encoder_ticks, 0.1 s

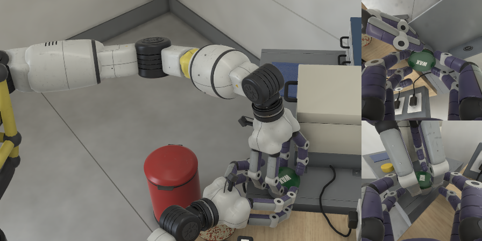R joints 56 9 -58 85 -148 37 -71, 919 216 58, 64 72 -27, 75 -67 0, 113, tips 29 -70 235, 29 69 235, -29 70 234, -29 -70 234. L joints 84 24 -65 64 -107 95 100, 946 251 61, 19 -10 -98, 45 89 0, 70, tips 30 49 234, 29 -47 234, -29 -43 233, -29 44 233. Torso joints 571. Camera 1012 -825 1353, -23 68 -69, 97 22 -10
2685,2150,1390,3021,369,2464,1244,113,29,-70,235,29,69,235,-29,70,234,-29,-70,234,3009,2315,1303,2778,828,3134,3188,70,30,49,234,29,-47,234,-29,-43,233,-29,44,233,571

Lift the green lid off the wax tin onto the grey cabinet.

2686,2197,1397,3106,391,2521,1259,114,29,-69,235,29,69,235,-29,69,234,-29,-70,234,3010,2315,1303,2778,829,3135,3188,55,29,43,232,29,-39,232,-29,-41,232,-29,41,233,571
